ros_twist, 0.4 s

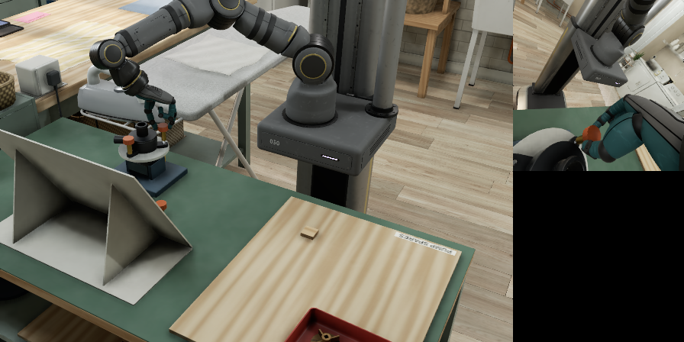R 386 -238 142, 0 0 -100, -61 79 0, 12, tips 13 22 104, 13 55 105, 5 38 53. Base. Camera 1377 570 811, -74 -41 -53, -49 87 1

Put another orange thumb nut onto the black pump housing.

twist: {linear: {x: 0.001, y: 0.002, z: -0.014}, angular: {x: 0.00, y: 0.00, z: -0.24}}
gripper: {position: 0.000}
thumb: {thumb_x: 0.000, thumb_y: 0.002, thumb_z: 0.000}
index: {index_x: 0.000, index_y: -0.003, index_z: 0.000}
middle: {middle_x: 0.000, middle_y: 0.000, middle_z: 0.000}
cmd_vel: {linear: {x: 0.000, y: 0.000}, angular: {z: 0.000}}
